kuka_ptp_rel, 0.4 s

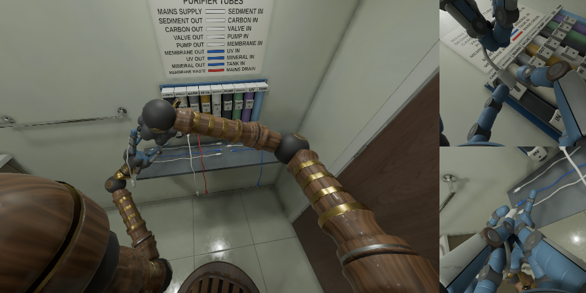R joints -11 79 -72 106 41 -88 -108, 527 412 1193, 50 55 -67, -60 -34 -72, 5, tips 0 -8 182, 7 5 183, 0 17 175, -7 5 182. L joints 86 -2 -33 115 116 -74 -5, 551 455 1135, 74 -44 51, -30 -89 -34, 23, tips 0 22 179, 146 0 157, 0 -21 179, -144 0 159. Torso joints 338. Base. Head 15 44. Camera 115 25 1586, 69 19 -70, 26 -97 0

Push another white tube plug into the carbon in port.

R: GRIP(0.0)
L: PTP_REL {A1 0.01, A2 0.14, A3 0.04, A4 0.02, A5 0.05, A6 0.05, A7 0.14}
L: GRIP(13.6)
L: SET_thumb({thumb_x 0.0, thumb_y -5.1, thumb_z 0.0})
L: SET_middle({middle_x 0.0, middle_y 5.4, middle_z -0.2})
